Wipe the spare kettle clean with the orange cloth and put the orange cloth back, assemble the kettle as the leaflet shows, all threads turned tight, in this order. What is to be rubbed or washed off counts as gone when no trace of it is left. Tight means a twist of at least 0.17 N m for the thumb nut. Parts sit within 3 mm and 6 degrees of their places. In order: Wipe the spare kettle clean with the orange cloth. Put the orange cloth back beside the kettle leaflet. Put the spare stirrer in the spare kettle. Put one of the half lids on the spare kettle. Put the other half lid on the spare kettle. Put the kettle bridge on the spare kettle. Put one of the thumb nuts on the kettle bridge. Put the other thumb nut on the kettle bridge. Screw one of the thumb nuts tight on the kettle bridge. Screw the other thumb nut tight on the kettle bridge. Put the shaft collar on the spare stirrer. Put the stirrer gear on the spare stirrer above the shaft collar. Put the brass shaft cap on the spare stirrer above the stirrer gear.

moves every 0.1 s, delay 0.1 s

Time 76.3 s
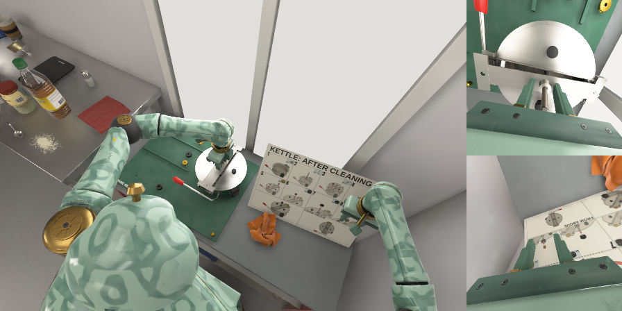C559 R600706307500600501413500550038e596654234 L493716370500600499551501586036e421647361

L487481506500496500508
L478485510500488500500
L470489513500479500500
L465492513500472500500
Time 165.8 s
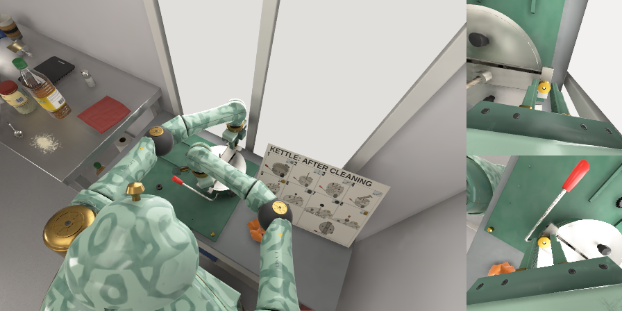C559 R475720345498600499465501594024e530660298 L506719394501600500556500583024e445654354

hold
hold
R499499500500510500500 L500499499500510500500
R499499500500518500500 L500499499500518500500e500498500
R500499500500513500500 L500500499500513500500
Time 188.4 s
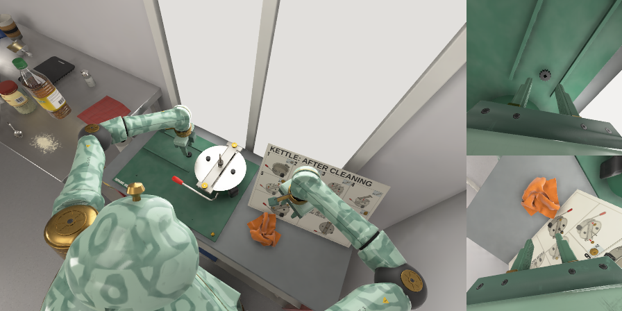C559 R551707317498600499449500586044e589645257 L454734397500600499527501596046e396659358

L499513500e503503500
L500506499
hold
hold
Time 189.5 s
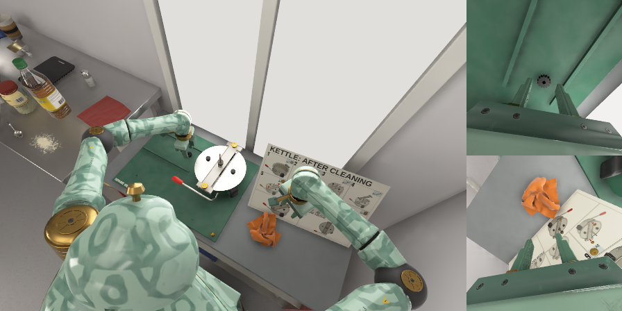C559 R551707317498600499449500586044e589645257 L454739397500600499527501596046e398661357

L500509500
L499506499
L500503499
L500501500
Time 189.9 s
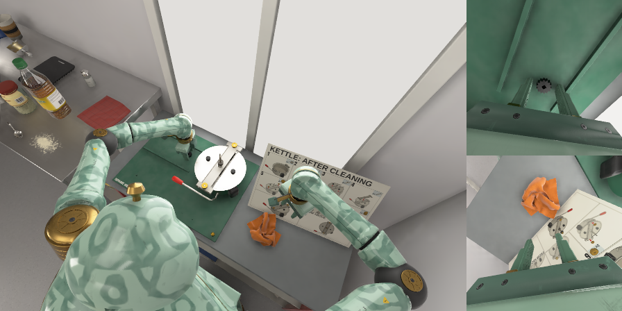C559 R551707317498600499449500586044e589645257 L454743396500600499527501596046e398663357

hold
hold
L500500499500500500460
L500500499500500500460
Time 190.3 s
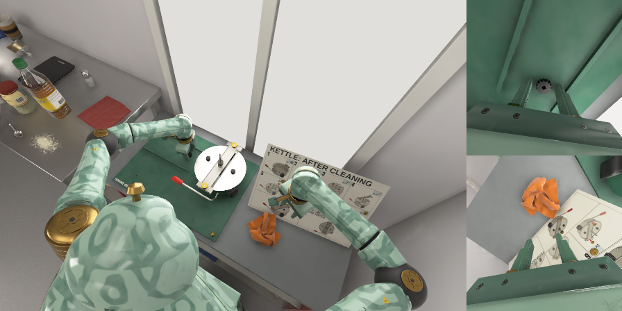C559 R551707317498600499449500586044e589645257 L454743397500600500527500596045e399663357

L500500499500500500460
L499500500500500500490
L499500500500500500490
L499500500500500500490
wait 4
L500493499
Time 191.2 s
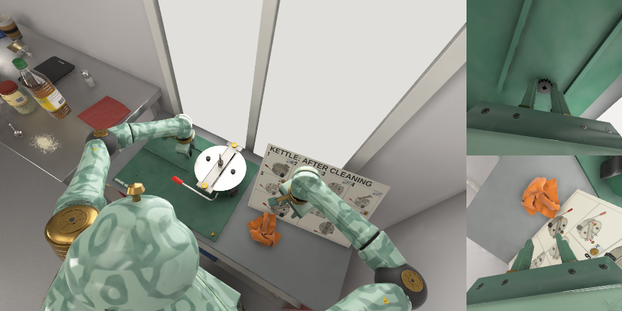C559 R551707317498600499449500586044e589645257 L454743397500600499527500596026e398663357

L501485499500499500500
L506475496500498500500
L512469492500496500500
L518463488500492500500
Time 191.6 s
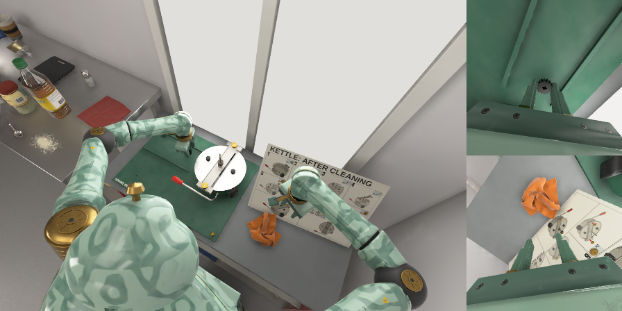C559 R550707317498600499449500586044e589645257 L456735395500600500524500597026e397658358

L521459486499487500500
L523458484499485500500
L525459483499484500500
L526459483499483500500e514474504
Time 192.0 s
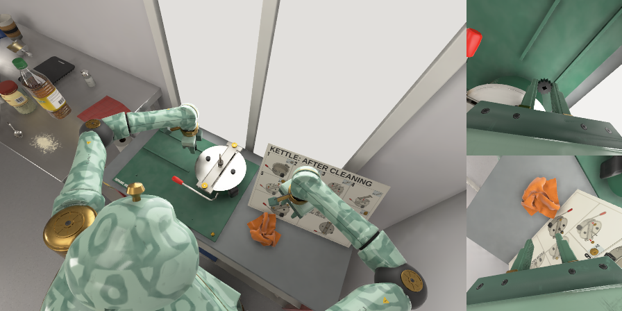C559 R551707317498600499449500586044e589645257 L465718389500600500505500600026e400649360

L527459483500483500500e518472504
L527460482500483500500
L527461481499484500500
L528463481499485500500
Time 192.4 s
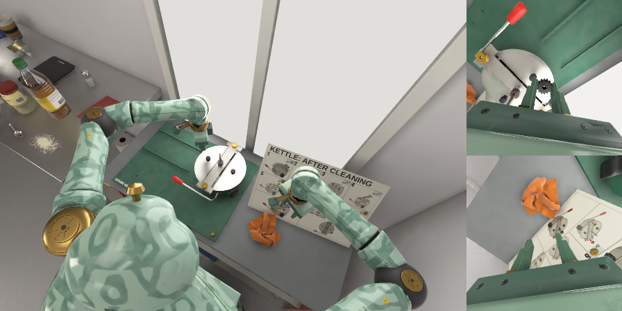C559 R551707317498600499449500586044e589645257 L477700381500600500479500598026e408637361

L529468482499486500500
L527477483500489500500
L523487485500493500500
L518497488
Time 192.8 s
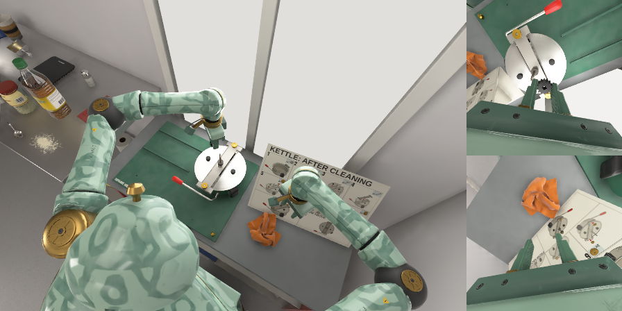C559 R551707317498600499449500586044e589645257 L490688373500600500460500592026e418629360

L513504491500499499500
L507507495
L503506498
hold
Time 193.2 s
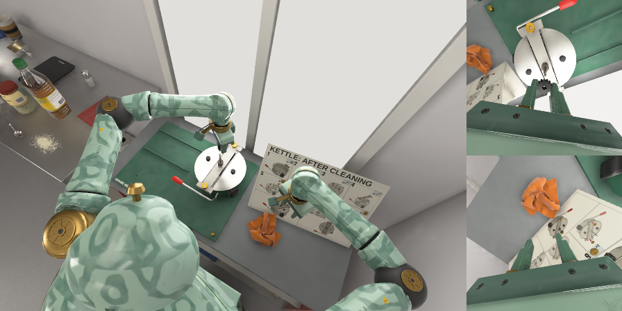C559 R551707317498600499449500586044e589645257 L494690370500600500459501591026e421630360

hold
L499500499
hold
hold
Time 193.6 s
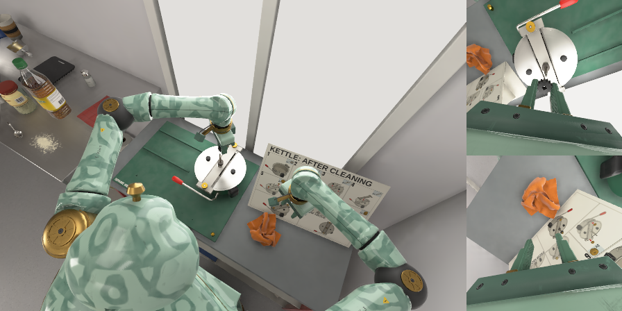C559 R551707317498600499449500586044e589645257 L494690370501600500459501591026e421630360

hold
L497505499
L495510498
L495511498
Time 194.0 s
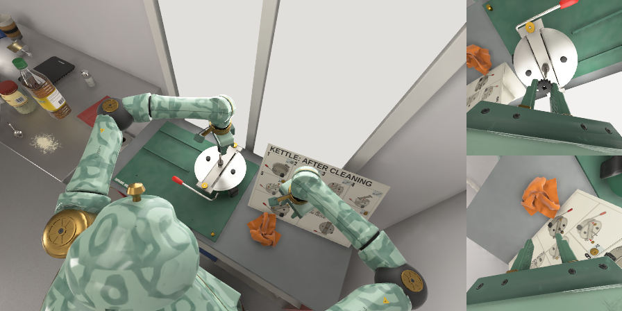C559 R551707317498600499449500586044e589645257 L493693370500600500459501591026e420632360

L496511499
L498509499
L499507499
L500505499
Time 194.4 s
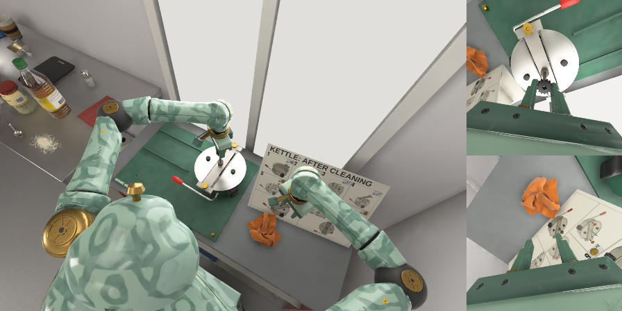C559 R551707317498600499449500586044e589645257 L492697370500600500459501591026e419634361

L500504499
hold
hold
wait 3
L500503500
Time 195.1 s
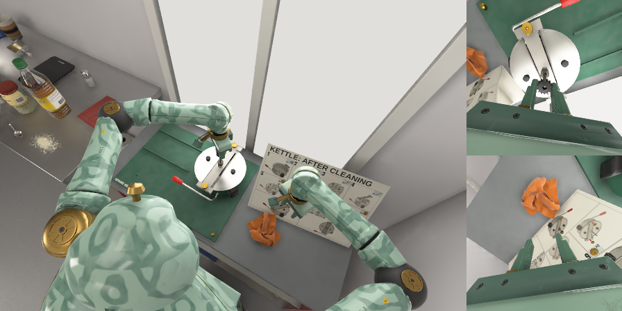C559 R551707317498600499449500586044e589645257 L492698370501600500459501591026e419635361

L500506501
L500506500
L500504500
L500502500
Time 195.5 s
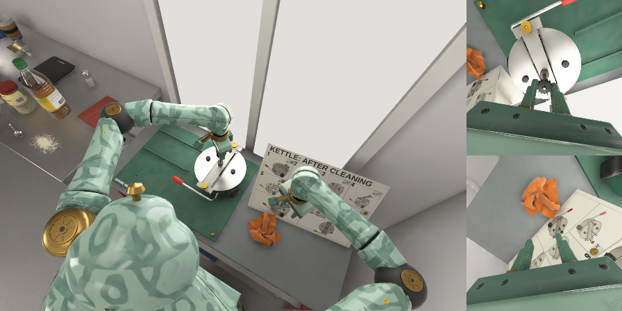C559 R551707317498600499449500586044e589645257 L492701370501600500459501591026e420636361

hold
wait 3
L499501499
L499502499
hold
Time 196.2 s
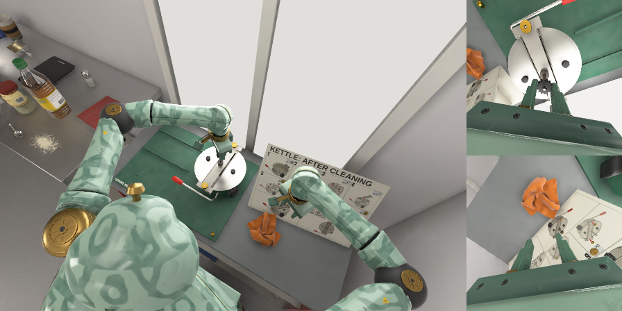C559 R551707317498600499449500586044e589645257 L492701370501600500459501591026e420637361

L500501500500500500514
hold
hold
hold
